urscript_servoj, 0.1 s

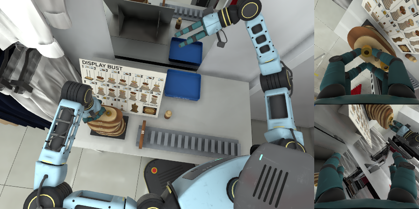R joints 85 33 -47 75 101 -84 -73, 585 -84 475, 23 74 -64, -52 65 56, 112, tips 19 -66 131, 19 66 131, -19 66 131, -19 -66 131. L joints 93 67 -84 101 92 -99 138, 471 334 273, 0 1 -100, 25 -97 0, 17, tips 18 17 130, 19 -17 130, -19 -5 126, -19 5 126. Torso joints 731. Base. Camera 203 226 1006, 28 -20 -94, -35 -93 9
servoj([1.4874, 0.5692, -0.8168, 1.3128, 1.7592, -1.4694, -1.2670]) # right
rq_move(0) # right
set_thumb([0.019, -0.066, 0.131]) # right
set_index([0.019, 0.066, 0.131]) # right
set_middle([-0.019, 0.066, 0.131]) # right
set_ring([-0.019, -0.066, 0.131]) # right
servoj([1.6190, 1.1739, -1.4582, 1.7648, 1.6119, -1.7200, 2.4148]) # left
rq_move(215) # left
set_thumb([0.018, 0.017, 0.130]) # left
set_index([0.019, -0.017, 0.130]) # left
set_middle([-0.019, -0.005, 0.126]) # left
set_ring([-0.019, 0.005, 0.126]) # left
set_torso([0.731])
set_base([0.000, 0.000, 0.0000])

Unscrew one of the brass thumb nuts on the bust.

servoj([1.4874, 0.5695, -0.8168, 1.3138, 1.7591, -1.4696, -1.2663]) # right
servoj([1.6193, 1.1783, -1.4574, 1.7665, 1.6133, -1.7213, 2.3957]) # left
rq_move(249) # left
set_thumb([0.018, 0.012, 0.128]) # left
set_index([0.019, -0.009, 0.127]) # left
set_middle([-0.019, -0.001, 0.124]) # left
set_ring([-0.019, 0.001, 0.124]) # left
set_base([0.000, 0.000, 0.0002])
